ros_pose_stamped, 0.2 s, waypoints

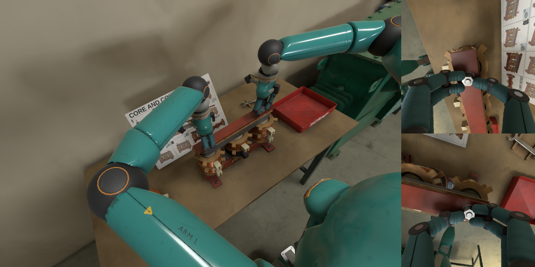R 510 -138 225, 1 -2 -100, 31 -95 2, 9, tips 0 -14 129, 12 15 130, -12 9 130. L 514 123 225, -1 2 -100, 97 -23 -1, 11, tips 0 16 129, 12 -13 130, -12 -12 130. Base. Camera 153 271 755, 60 -22 -77, -52 -84 -16
right_pose: {position: {x: 0.5104, y: -0.1383, z: 0.2252}, orientation: {x: 0.988, y: 0.155, z: 0.004, w: 0.009}}
right_gripper: {position: 0.0086}
right_thumb: {thumb_x: 0.0000, thumb_y: -0.0139, thumb_z: 0.1287}
right_index: {index_x: 0.0115, index_y: 0.0146, index_z: 0.1303}
right_middle: {middle_x: -0.0115, middle_y: 0.0091, middle_z: 0.1297}
left_pose: {position: {x: 0.5139, y: 0.1232, z: 0.2248}, orientation: {x: -0.783, y: -0.622, z: -0.002, w: 0.009}}
left_gripper: {position: 0.0114}
left_thumb: {thumb_x: 0.0000, thumb_y: 0.0159, thumb_z: 0.1289}
left_index: {index_x: 0.0115, index_y: -0.0127, index_z: 0.1300}
left_middle: {middle_x: -0.0115, middle_y: -0.0125, middle_z: 0.1295}
base: {forward: 0.0000, left: 0.0000, turn_left: 0.000}

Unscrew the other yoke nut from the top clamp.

right_pose: {position: {x: 0.5114, y: -0.1383, z: 0.2262}, orientation: {x: 0.926, y: 0.378, z: 0.001, w: 0.011}}
right_gripper: {position: 0.0000}
right_thumb: {thumb_x: 0.0000, thumb_y: -0.0092, thumb_z: 0.1268}
right_index: {index_x: 0.0115, index_y: 0.0106, index_z: 0.1289}
right_middle: {middle_x: -0.0115, middle_y: 0.0061, middle_z: 0.1287}
left_pose: {position: {x: 0.5139, y: 0.1233, z: 0.2248}, orientation: {x: -0.620, y: -0.785, z: -0.006, w: 0.010}}
left_gripper: {position: 0.0000}
left_thumb: {thumb_x: 0.0000, thumb_y: 0.0127, thumb_z: 0.1274}
left_index: {index_x: 0.0115, index_y: -0.0087, index_z: 0.1290}
left_middle: {middle_x: -0.0115, middle_y: -0.0103, middle_z: 0.1288}
base: {forward: 0.0000, left: 0.0001, turn_left: 0.000}
